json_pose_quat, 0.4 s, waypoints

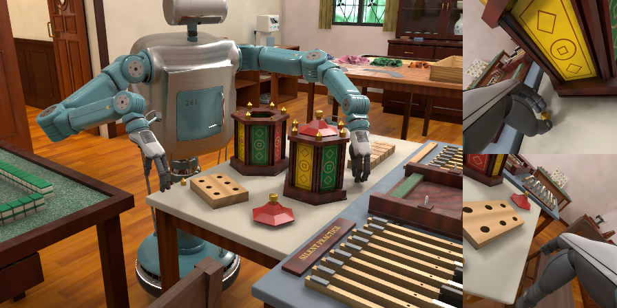R 474 -346 69, -1 0 -100, 100 0 -1, 96, tips 15 -12 123, 21 106 124, 4 106 125. L 721 210 22, 0 0 -100, -87 50 0, 24, tips 15 -27 124, 24 -67 125, 7 -67 125. Base. Camera 1496 -814 544, -77 54 -34, 58 81 -1
{"right": {"position": [0.474, -0.346, 0.069], "rotation": [0.001, -0.707, -0.707, 0.003], "gripper": 0.096, "thumb": [0.015, -0.012, 0.123], "index": [0.021, 0.106, 0.124], "middle": [0.004, 0.106, 0.125]}, "left": {"position": [0.721, 0.210, 0.022], "rotation": [0.000, 0.500, -0.866, -0.002], "gripper": 0.024, "thumb": [0.015, -0.027, 0.124], "index": [0.024, -0.067, 0.125], "middle": [0.007, -0.067, 0.125]}, "base": [0.000, 0.000, 0.000]}

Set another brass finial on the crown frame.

{"left": {"position": [0.722, 0.211, 0.017], "rotation": [0.000, 0.500, -0.866, -0.001], "gripper": 0.010, "thumb": [0.016, -0.034, 0.125], "index": [0.024, -0.058, 0.126], "middle": [0.007, -0.059, 0.125]}}
